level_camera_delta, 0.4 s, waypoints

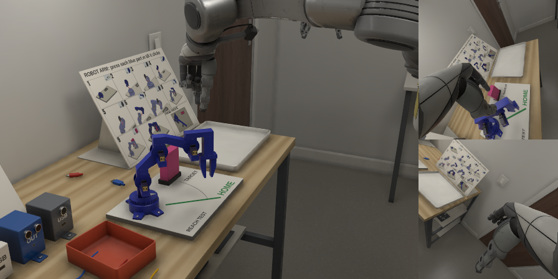R 399 243 1641, 0 100 0, -98 0 21, 104, tips 9 -10 133, 25 112 135, 6 113 135, -11 113 131. L -19 286 966, -1 100 1, 28 1 -96, 22, tips 14 -24 134, 17 -77 136, 7 -47 80, -11 -44 72. Camera 545, 0 36 93, 100 0 0

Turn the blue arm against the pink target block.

R499500500m500500500 L501569499500501499499t500500500i500500500m500500500r500500500
